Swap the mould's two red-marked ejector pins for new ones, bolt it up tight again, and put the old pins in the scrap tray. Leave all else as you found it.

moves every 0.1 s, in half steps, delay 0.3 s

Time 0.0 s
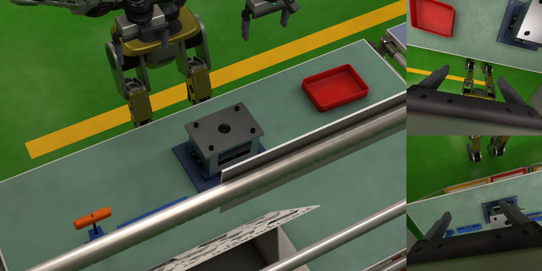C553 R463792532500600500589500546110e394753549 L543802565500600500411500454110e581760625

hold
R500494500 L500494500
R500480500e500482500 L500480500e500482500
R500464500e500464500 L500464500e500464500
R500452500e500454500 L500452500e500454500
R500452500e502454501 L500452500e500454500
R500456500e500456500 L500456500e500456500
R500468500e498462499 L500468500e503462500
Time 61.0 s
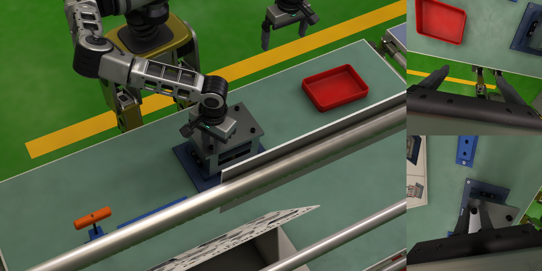C553 R507831487500600500425500566022e437765503 L557814568500600500411500454110e583763635

R500500500500526500500
hold
R500500500500500500500
Re505492504
hold
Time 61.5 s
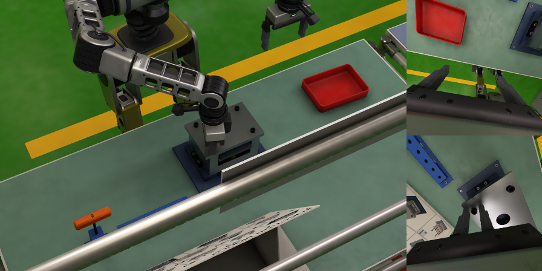C553 R507831487500600500489500599022e438762504 L557814568500600500411500454110e583763635

hold
R500500500500484500478
R500500500500464500500
R500500500502430501500
R500500500502400501500
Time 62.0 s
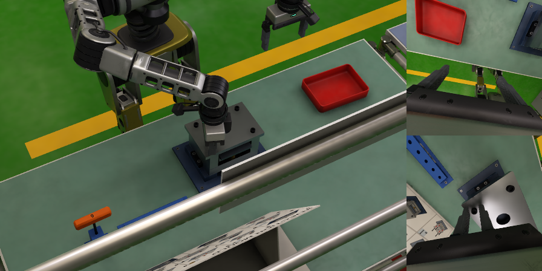C553 R507831487500600500489500599022e438761505 L557814568500600500411500454110e583763635

R500500500500386500500
R500500500500382500500
R500500500500382500500
R500500500500382500500
R500500500500382500500
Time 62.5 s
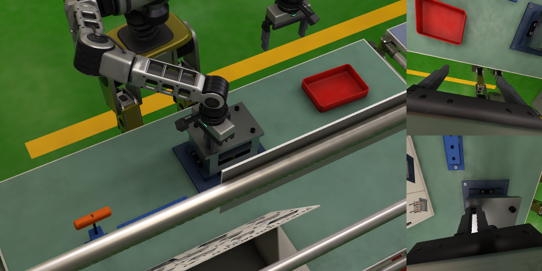C553 R507831487500600500428500570012e438764504 L557814568500600500411500454110e583763635

R500500500500382500500
R500500500500382500500e500508497
R500500500502382501500
R500500500502382501500
R500500500500382500500
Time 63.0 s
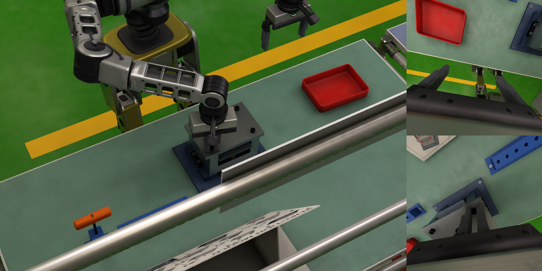C553 R507831487500600499405500470012e437768502 L557814568500600500411500454110e583763635

R500500500501382498500
R500500500500382500500
R500500500500382500500e498504499
R500500500502382501500
R500500500500382500500
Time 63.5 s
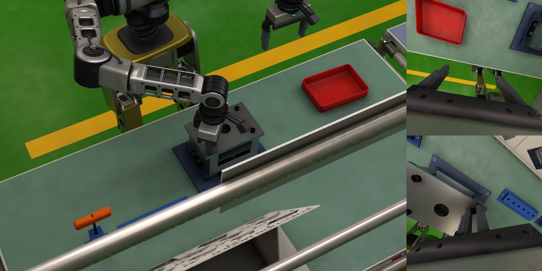C553 R507831487500600500482500402012e436771501 L557814568500600500411500454110e583763635

R500500500500382500500
R500500500502382501500
R500500500502382501500
R500500500500382500500
R500500500500382500500e500500500
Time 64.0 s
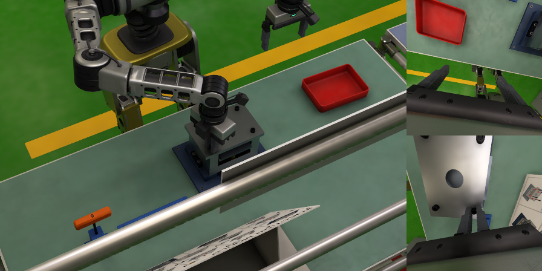C553 R507831487500600500578500438012e436774501 L557814568500600500411500454110e583763635

R500500500500380500500
R500500500500380500500
R500500500502382501500
R500500500502390501500
R500500500500430500500
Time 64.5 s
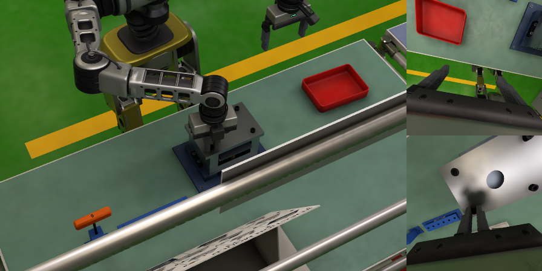C553 R507830487500600500592500540012e436775501 L557814568500600500411500454110e583763635

R500500500500474500500
hold
hold
R500500500500516500510
R500500500500536500500
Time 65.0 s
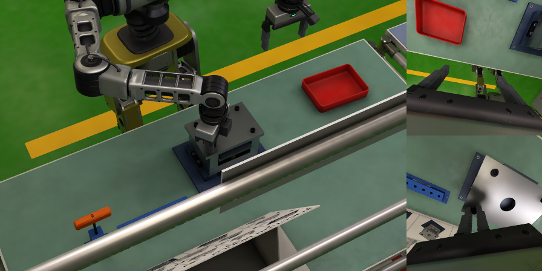C553 R507830487500600500540500592012e436777500 L557814568500600500411500454110e583763635

R500502500500570500500
R500502500500598500500
R500500500500612500500e499490502
R500498500500616500500
R500498500500616500500
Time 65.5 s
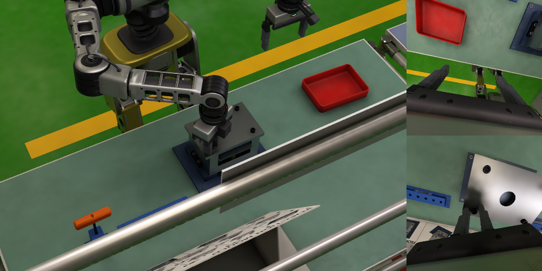C553 R507831487500600500563500577022e436777500 L557814568500600500411500454110e583763635

R500500500500616500500
R500502500500616500500
R500502500500616500500e500486503
R500500500500616500500
R500498500497616500500
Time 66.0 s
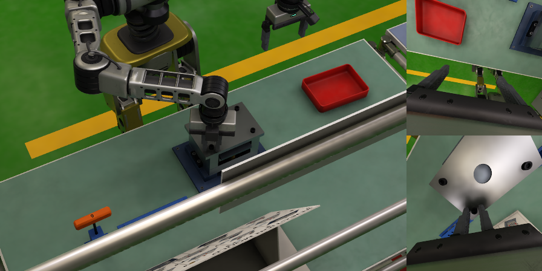C553 R507831487500600500599500484022e436775501 L557814568500600500411500454110e583763635

R500500500499616502500
R500500500500614500500
R500500500500616500500
R500500500498616499500
R500500500498616499500
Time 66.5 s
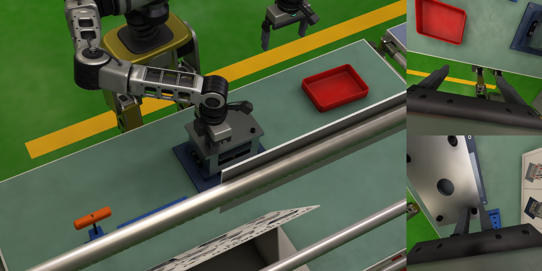C553 R507831487500600500534500406022e436772501 L557814568500600500411500454110e583763635

R500500500500616500500e502484504
R500500500500616500500
R500500500500616500500
R500502500500616500500
R500500500500616500500
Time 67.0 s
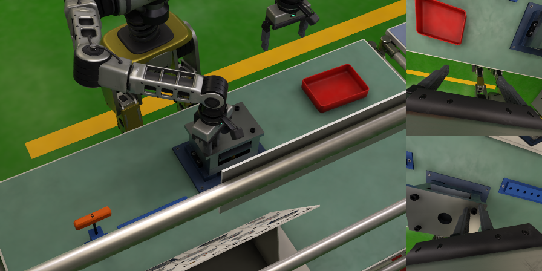C553 R507831487500600500435500424022e436770502 L557814568500600500411500454110e583763635

R500498500500616500500
R500500500500614500500e502482507
R500500500500614500500
R500500500500616500500
R500500500500616500500
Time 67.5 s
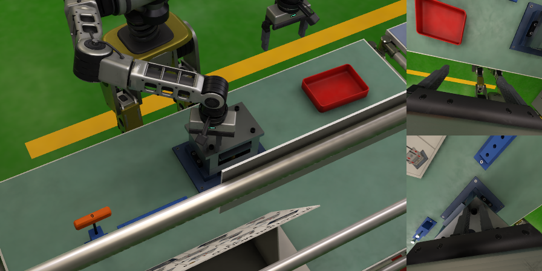C553 R507831487500600500402500520022e437767503 L557814568500600500411500454110e583763635

R500500500500608500500
R500500500500568500500
R500500500500526500500
hold
hold
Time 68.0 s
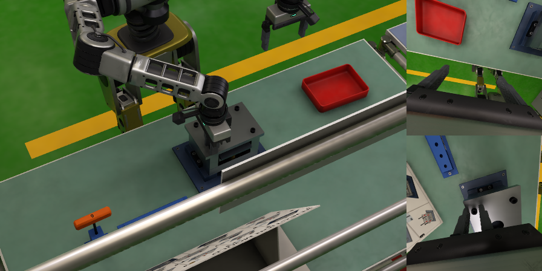C553 R507831487500600500467500595022e438763504 L557814568500600500411500454110e583763635

R500500500500484500478
R500500500500464500500
R500500500500430500500
R500500500500402500500
R500500500500388500500
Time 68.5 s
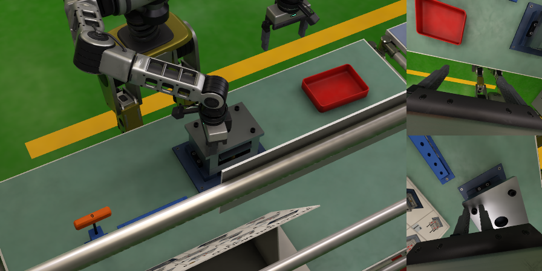C553 R507831487500600500475500597022e438763504 L557814568500600500411500454110e583763635

R500500500500384500500
R500500500500384500500e500508497
R500500500500384500500
R500500500500384500500
R500500500500384500500
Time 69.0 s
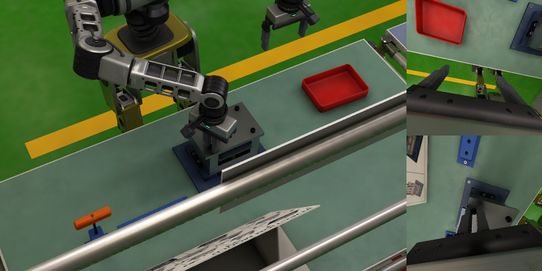C553 R507831487500600500410500545012e437766503 L557814568500600500411500454110e583763635

R500500500500384500500
R500500500500384500500
R500500500500384500500
R500500500500384500500
R500500500500384500500e498504499
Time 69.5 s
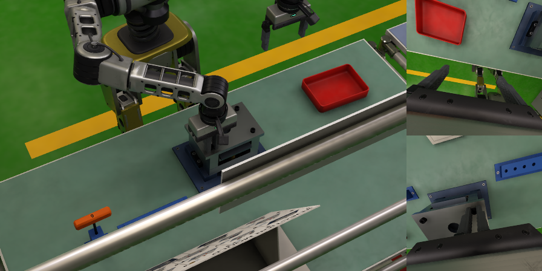C553 R507831487500600500418500443012e436769502 L557814568500600500411500454110e583763635

R500500500500384500500
R500500500500384500500
R500500500500384500500
R500500500500384500500
R500500500500384500500
